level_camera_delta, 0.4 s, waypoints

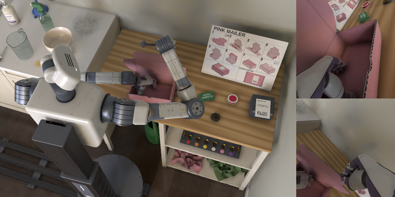R -2 1281 1061, 0 100 1, 12 -1 99, 0, tips 13 42 124, 22 50 125, 4 53 124, -13 51 122, -28 53 109. L -110 1582 1036, 0 100 1, -85 1 -53, 72, tips 15 -4 124, 21 -91 126, 4 -91 125, -13 -91 121, -28 -93 108. Base. Camera 2399, -6 85 52, 100 7 0

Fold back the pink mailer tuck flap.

R497510478499500500501t501503499i499499500m500500500r500500500l500500500 L500513500499500501503t503497500m501491501r500500500l500500500 B500500500
